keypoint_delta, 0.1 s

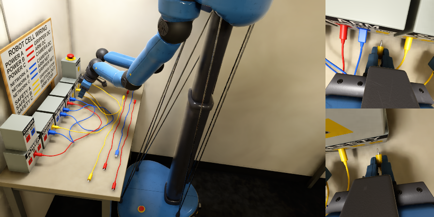R -350 831 1333, -40 92 1, 5 1 100, 12. L -354 829 1191, -40 91 2, 5 1 100, 12. Base. Camera 1711, 9 58 81, 99 -15 0

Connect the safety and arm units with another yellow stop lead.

R498501499499501513498500489 L497502498499499489501500513 B500500500
